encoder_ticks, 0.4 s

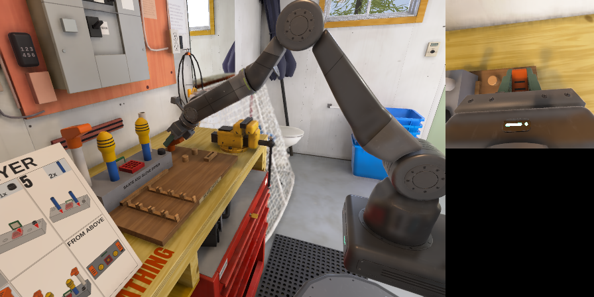R joints -3 52 69 -7 17 9, 782 -37 51, 71 0 -70, 0 -100 0, 29. Torso joints 352. Base. Camera 244 637 376, 39 -83 -39, -91 -41 -3
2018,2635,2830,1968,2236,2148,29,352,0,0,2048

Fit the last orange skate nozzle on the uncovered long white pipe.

2016,2611,2820,1976,2270,2140,1,352,0,0,2048
